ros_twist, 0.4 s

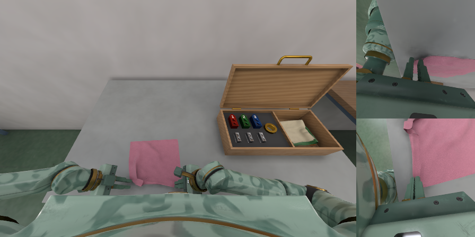R 186 2 27, 0 54 -84, 100 1 0, 1. L 188 212 27, 0 -62 -78, 100 0 0, 12. Base. Head 0 54. Camera 123 0 591, 58 0 -81, 0 -100 0

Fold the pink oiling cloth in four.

right_twist: {linear: {x: -0.009, y: -0.002, z: -0.001}, angular: {x: 0.00, y: 0.00, z: 0.00}}
right_gripper: {position: 0.000}
left_twist: {linear: {x: -0.010, y: 0.006, z: 0.000}, angular: {x: 0.02, y: 0.00, z: 0.00}}
left_gripper: {position: 0.015}
cmd_vel: {linear: {x: 0.000, y: 0.000}, angular: {z: 0.000}}
head: {pan: 0.00, tilt: 0.00}
